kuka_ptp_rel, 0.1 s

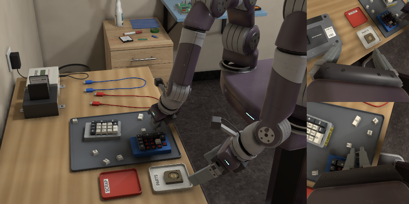R joints -29 12 62 85 130 -43 145, 378 -143 47, 14 -52 -84, -95 -30 3, 15. L joints 35 7 36 126 89 42 14, 367 220 137, 49 -47 -73, -72 -70 -3, 94. Torso joints 665. Base. Camera 716 924 791, -25 -82 -51, -95 30 0

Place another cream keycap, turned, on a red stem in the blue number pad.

R: PTP_REL {A1 1.32, A2 -2.14, A3 -0.72, A4 2.86, A5 -2.00, A6 4.01, A7 -6.45}
R: GRIP(9.9)
